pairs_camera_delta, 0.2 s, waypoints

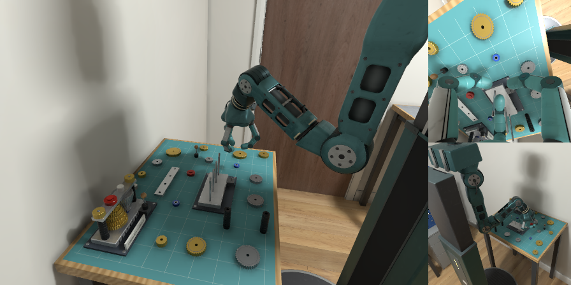R 69 20 763, -2 89 46, 40 43 -81, 30, tips 0 -23 137, 20 12 136, -20 12 136. Base. Camera 461, 3 -88 -47

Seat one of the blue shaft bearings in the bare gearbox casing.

position x=+7 y=+28 z=+39 rotation rx=+0.4 ry=-0.1 rz=+0.2 grip=-1 thumb thumb_x=+0 thumb_y=+0 thumb_z=+0 index index_x=+0 index_y=+0 index_z=+0 middle middle_x=+1 middle_y=+0 middle_z=+0 | base forward=+0 left=+0 turn_left=+0.0
